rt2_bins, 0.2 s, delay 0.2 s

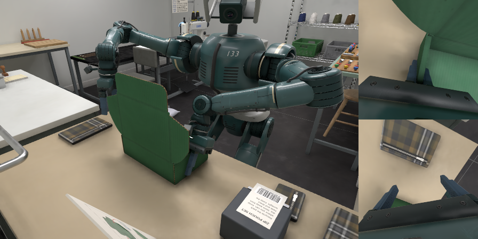R 466 -279 119, 6 -7 -100, -81 -59 -1, 110. L 489 132 25, 45 1 -89, -3 -100 -2, 9. Base. Camera 930 487 501, -67 -58 -47, -65 76 -1

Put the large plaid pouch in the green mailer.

0 148 105 124 134 132 85 0 128 128 128 128 128 128 255 128 128 128
